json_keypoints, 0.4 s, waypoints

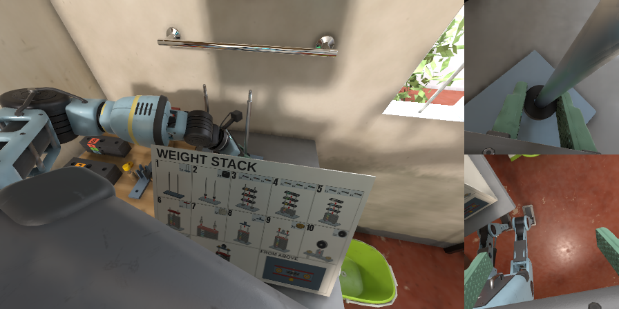R 280 -292 368, 0 0 -100, 0 -100 0, 110. L 543 175 77, 50 -43 -75, -66 -75 0, 32. Base. Head 27 48. Camera 172 36 516, 60 30 -74, 45 -89 0
{"right": {"points": [280.4, -292.5, 487.6, 279.9, -227.0, 367.9, 279.9, -357.0, 367.4]}, "left": {"points": [483.1, 227.0, 166.5, 526.3, 155.6, 76.5, 560.0, 194.5, 76.6]}, "base": [0.0, 0.0, 0.000], "head": [0.471, 0.838]}

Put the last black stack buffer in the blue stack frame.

{"right": {"points": [279.5, -293.1, 487.9, 279.6, -227.9, 367.9, 279.5, -357.9, 367.8]}, "left": {"points": [483.4, 225.6, 125.5, 536.6, 167.5, 34.4, 549.7, 182.6, 34.7]}, "base": [0.0, -0.2, 0.000]}
